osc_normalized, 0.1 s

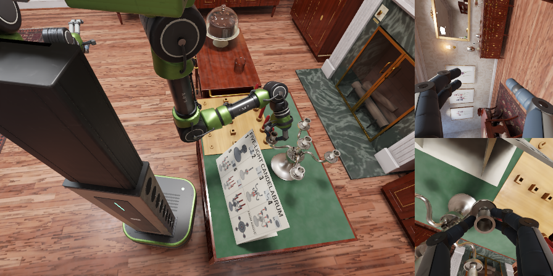R 207 -598 1018, 0 -2 -100, 67 74 -2, 24, tips 0 -21 144, 12 20 146, -12 19 146. L 501 326 1232, 95 24 -18, -17 -4 -98, 80, tips 0 49 146, 12 -48 147, -12 -48 147. Base. Camera -347 -345 1817, 53 5 -85, 12 -99 2

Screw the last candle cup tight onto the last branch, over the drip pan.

[0.006, -0.002, -0.001, 0.002, 0.002, 0.265, 0.67, 0.000, 0.007, 0.002, 0.000, 0.000, 0.000, 0.000, -0.009, 0.001, -0.002, 0.001, 0.001, 0.000, 0.000, 0.000, -0.27, 0.000, 0.000, 0.000, 0.000, 0.000, 0.000, 0.000, 0.000, 0.000, 0.000, 0.000, 0.000]
